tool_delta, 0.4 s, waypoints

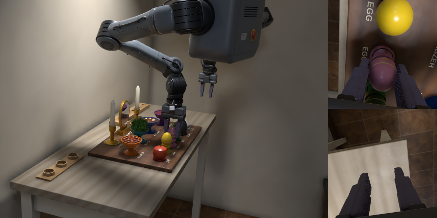R 272 519 1990, 0 100 0, 95 0 -31, 38. L 73 561 1470, 0 100 0, -95 0 32, 41. Base. Camera 634, 2 30 95, 100 -7 0

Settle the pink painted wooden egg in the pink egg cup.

R500500500 L500500501500500500516 B500500500
